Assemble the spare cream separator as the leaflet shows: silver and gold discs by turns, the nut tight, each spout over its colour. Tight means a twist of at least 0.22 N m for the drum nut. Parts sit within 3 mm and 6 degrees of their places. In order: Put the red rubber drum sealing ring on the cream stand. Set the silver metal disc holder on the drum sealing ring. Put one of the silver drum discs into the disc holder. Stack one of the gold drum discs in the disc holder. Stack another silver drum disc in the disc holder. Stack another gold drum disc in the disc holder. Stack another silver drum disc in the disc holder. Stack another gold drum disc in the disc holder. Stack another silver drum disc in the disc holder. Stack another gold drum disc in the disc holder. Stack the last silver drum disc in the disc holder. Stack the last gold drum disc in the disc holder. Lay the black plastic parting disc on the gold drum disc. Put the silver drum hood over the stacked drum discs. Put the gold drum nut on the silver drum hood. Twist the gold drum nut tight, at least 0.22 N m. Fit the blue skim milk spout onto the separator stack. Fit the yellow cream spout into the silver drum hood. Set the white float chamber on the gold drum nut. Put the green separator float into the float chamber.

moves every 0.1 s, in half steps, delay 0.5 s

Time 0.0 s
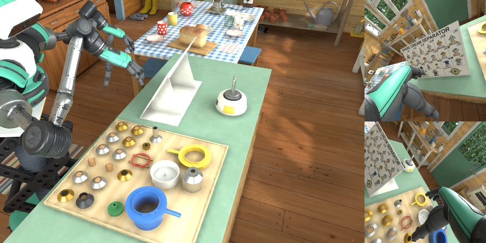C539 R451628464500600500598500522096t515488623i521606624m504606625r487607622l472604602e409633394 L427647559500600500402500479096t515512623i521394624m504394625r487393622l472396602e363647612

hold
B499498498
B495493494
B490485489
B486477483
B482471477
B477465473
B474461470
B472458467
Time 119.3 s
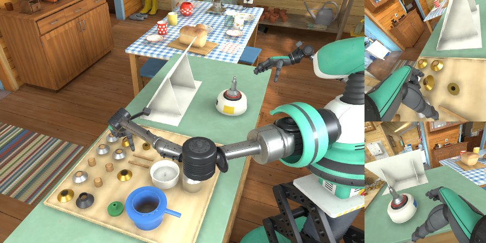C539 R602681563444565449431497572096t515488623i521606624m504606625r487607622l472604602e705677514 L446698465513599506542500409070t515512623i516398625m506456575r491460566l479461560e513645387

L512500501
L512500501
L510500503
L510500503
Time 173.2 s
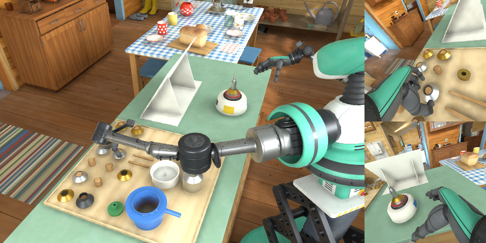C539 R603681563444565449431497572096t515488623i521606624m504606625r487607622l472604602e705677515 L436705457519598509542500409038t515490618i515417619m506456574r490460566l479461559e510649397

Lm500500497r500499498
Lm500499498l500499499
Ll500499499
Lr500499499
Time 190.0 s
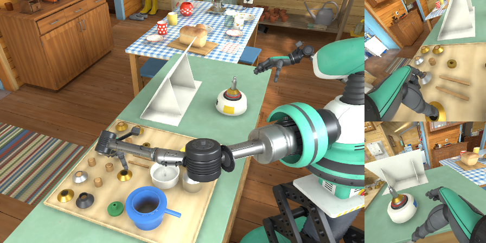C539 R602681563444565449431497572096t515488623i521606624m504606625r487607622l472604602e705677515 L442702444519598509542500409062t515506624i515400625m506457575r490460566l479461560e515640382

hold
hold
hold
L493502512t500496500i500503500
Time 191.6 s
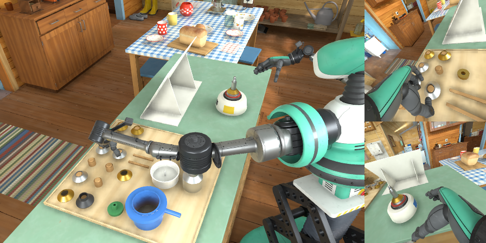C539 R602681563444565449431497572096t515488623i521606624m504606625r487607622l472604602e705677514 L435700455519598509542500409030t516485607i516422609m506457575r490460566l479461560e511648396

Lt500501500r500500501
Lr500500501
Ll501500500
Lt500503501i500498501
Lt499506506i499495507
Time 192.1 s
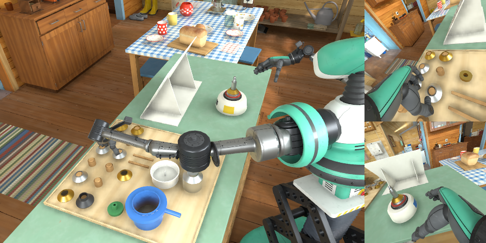C539 R603681563444565449431497572096t515488623i521606624m504606625r487607622l472604602e705677514 L434700456519598509542500409026t516482607i516423609m506457573r490460565l478461559e510649399

Lt499505505
Li499497504
L502500500t500501502i500499501
L508510501
L514522505
L514530505
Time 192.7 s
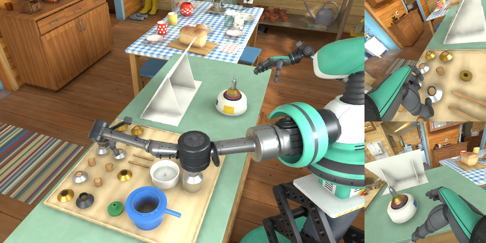C539 R602681563444565449431497572096t515488623i521606624m504606625r487607622l472604602e705677514 L434701457519598509542500409034t515487610i515419612m506457574r490460566l479461560e510649399

L510534503
L504530502
L502520500
L500512500
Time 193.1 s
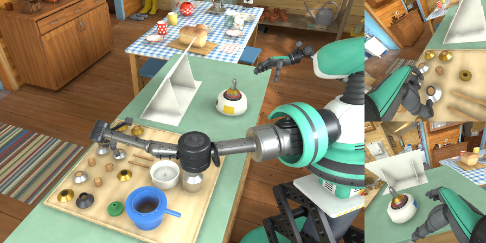C539 R602681563444565449431497572096t515488623i521606624m504606625r487607622l472604602e705677514 L435701457519598509542500409037t515489613i515417614m506457574r490460566l479461560e510649398

L500506500
hold
hold
hold
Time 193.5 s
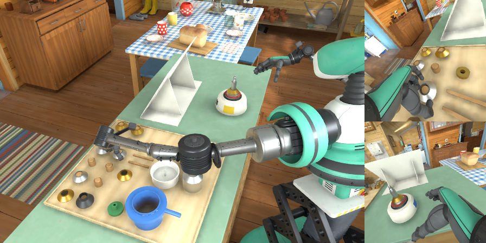C539 R602681563444565449431497572096t515488623i521606624m504606625r487607622l472604602e705677514 L437708458519598509542500409037t515489613i515417614m506457574r490460566l479461560e511650397

Lt501494493i501505493
Lt501490493i501510493
Lt500498500i500501501m500500499l500500499
Lt500498504i500501505m500500497r500500497l500500498
Lt499497503i500502504l500500497
Lt500497498i500503498m500500497r500500497
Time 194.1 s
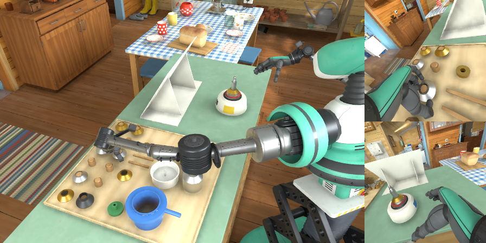C539 R603681563444565449431497572096t515488623i521606624m504606625r487607622l472604602e705677514 L437710458519598509542500409037t515489613i515417614m506457574r490460566l479461560e510650397

Lm500500497r500500497l500500498
Lt500496498m500500497l500500498
Lt500495499i500502499m500500497r500499497l501499498
Lt500494499m500500497l501499498
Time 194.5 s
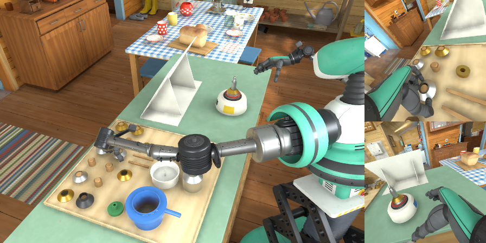C539 R603681563444565449431497572096t515488623i521606624m504606625r487607622l472604602e705677514 L437709457519598509542500409032t516486611i516421613m506457573r490460565l479461559e510650397

L500500500i501503499m500500497r500499498l501499498
Lt500496499i500502499m500500497r500499498l500500498
Lt500497500i500501500m500499498r500499498l500500498
hold
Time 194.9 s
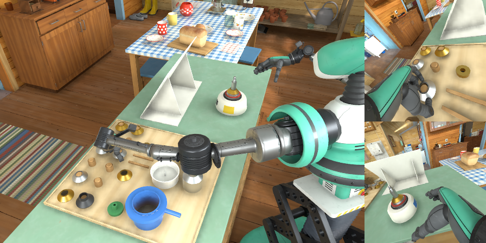C539 R603681563444565449431497572096t515488623i521606624m504606625r487607622l472604602e705677514 L437710457519598509542500409031t516486610i515423611m506457570r490460562l479460556e510650397

Lt500498500i500500501m500499501
Lr500500501l500500501
Lm500500502
Lt500499500i500499500m500501502r500500502l500500502
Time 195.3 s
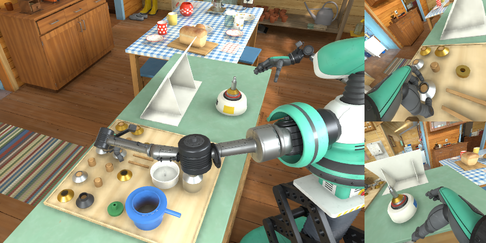C539 R603681563444565449431497572096t515488623i521606624m504606625r487607622l472604602e705677514 L437710457519598509542500409031t516485610i516423611m506457565r490459559l479459553e510650397

hold
Lm500500501
Li500501500m500499500r500500499l500500499
Lt500500501i500500501m500499499
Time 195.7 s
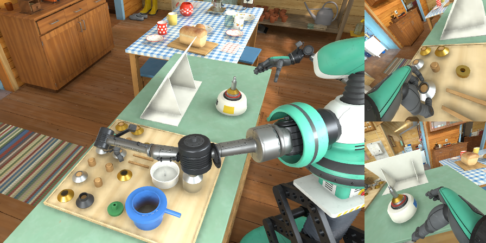C539 R603681563444565449431497572096t515488623i521606624m504606625r487607622l472604602e705677514 L437710457519598509542500409032t516485610i515422612m506455565r490458558l478459553e510650397

Lt499501502i500499503
Lt499501503i500498504
hold
hold
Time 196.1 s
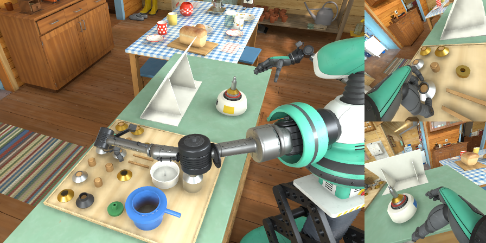C539 R603681563444565449431497572096t515488623i521606624m504606625r487607622l472604602e705677514 L437710458519598509542500409032t516485610i515421611m506456567r490458560l478459554e510650397

Lt501501501
Lt501501501
hold
hold
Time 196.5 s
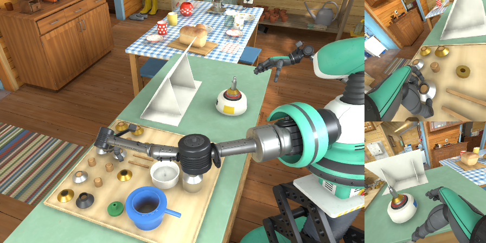C539 R603681563444565449431497572096t515488623i521606624m504606625r487607622l472604602e705677514 L437710458519598509542500409034t515487612i515420614m506455566r490459559l478459553e510650397

L500498500t500504506i500494508m500501503r500500502l501501502
L500496500t500510510i500490510m500501505r500502503l501502503
L502492500t500511508i500488507m500500505r500502504l501502503
L502496500t499508504i500489503m500500505r500502503l500501503
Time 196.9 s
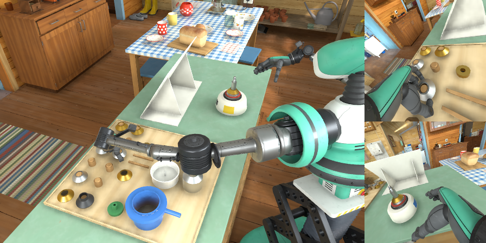C539 R603681563444565449431497572096t515488623i521606624m504606625r487607622l472604602e705677514 L437710458519598509542500409035t516488614i515420616m506455566r490459559l478459553e510650397

L500496500t502504501i500493500r500500502
L498492500t502503500i500497500r500500502
L500486500t500502500i500500499l500500502
L500482500t498501500i500501500r500500502
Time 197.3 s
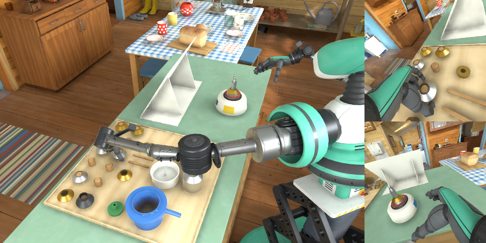C539 R603681563444565449431497572096t515488623i521606624m504606625r487607622l472604602e705677514 L437709458519598509542500409042t516493620i515415623m506456569r490459560l479461555e510650397

L500478500
L500480498r500499501l500499501
L502484498
L502488500
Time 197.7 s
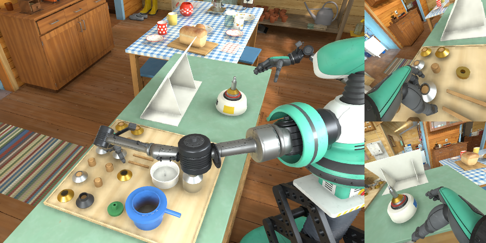C539 R602681563444565449431497572096t515488623i521606624m504606625r487607622l472604602e705677514 L437708458519598509542500409056t517501624i515403625m506456574r491461564l479462558e511649396

L500492500
hold
hold
hold
